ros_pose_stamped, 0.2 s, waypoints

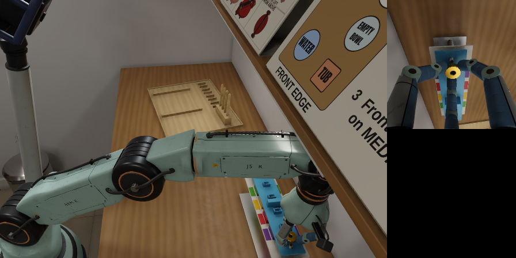R 590 -158 143, -4 2 -100, -85 53 4, 22, tips 0 -16 146, 17 10 147, -18 11 146. Base. Camera 320 -516 756, 10 78 -62, 99 -12 0
pose: {position: {x: 0.5904, y: -0.1585, z: 0.1428}, orientation: {x: 0.485, y: -0.874, z: -0.017, w: 0.014}}
gripper: {position: 0.0223}
thumb: {thumb_x: 0.0000, thumb_y: -0.0165, thumb_z: 0.1458}
index: {index_x: 0.0170, index_y: 0.0105, index_z: 0.1470}
middle: {middle_x: -0.0180, middle_y: 0.0108, middle_z: 0.1465}
base: {forward: 0.0000, left: 0.0000, turn_left: 0.000}

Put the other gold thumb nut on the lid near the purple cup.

pose: {position: {x: 0.5916, y: -0.1637, z: 0.1419}, orientation: {x: 0.485, y: -0.874, z: -0.022, w: 0.021}}
gripper: {position: 0.0077}
thumb: {thumb_x: 0.0000, thumb_y: -0.0098, thumb_z: 0.1431}
index: {index_x: 0.0039, index_y: 0.0047, index_z: 0.1410}
middle: {middle_x: -0.0040, middle_y: 0.0068, middle_z: 0.1405}
base: {forward: 0.0000, left: 0.0001, turn_left: 0.000}
